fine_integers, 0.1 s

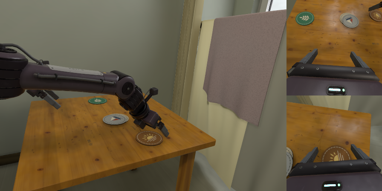R 819 -74 34, 63 22 -74, 33 -94 0, 110. L 473 203 90, 64 0 -77, 0 -100 0, 110. Camera 457 -642 384, 45 84 -30, 89 -45 6
81904,-7389,3427,-27864,-4805,-10672,11000,47275,20290,9000,29508,32,10755,11000

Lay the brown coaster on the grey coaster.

81266,-7893,1840,-27840,-4811,-10682,11000,47293,20253,8965,29526,24,10754,11000
